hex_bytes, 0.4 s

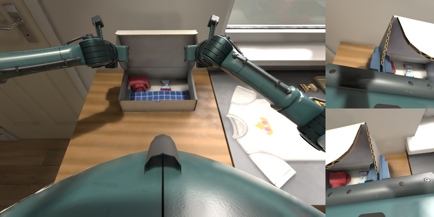R 120 351 524, -7 57 82, 100 -1 9, 2. L -160 349 522, 5 56 83, 100 1 -6, 2. Base. Head 0 53. Camera 529, 0 80 60, 100 0 0

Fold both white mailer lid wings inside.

70A7BB79B6CAA51932FDF71383D79F927A346D3FFF800800800800800
